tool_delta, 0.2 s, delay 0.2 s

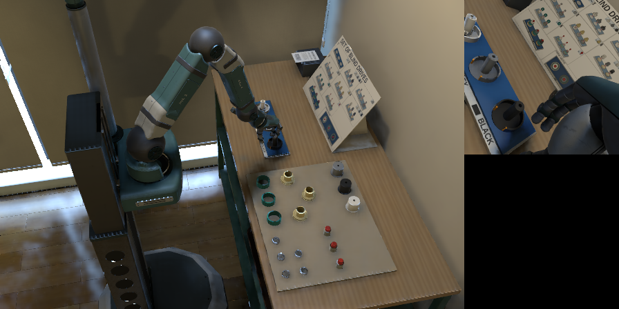R 121 1318 1349, 0 100 1, 81 -1 59, 38, tips 15 21 125, 24 73 126, 6 73 126. Base. Camera 1434, -1 72 69, 100 1 0

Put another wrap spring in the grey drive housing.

R409450499501499522499t500500500i500500500m500501500
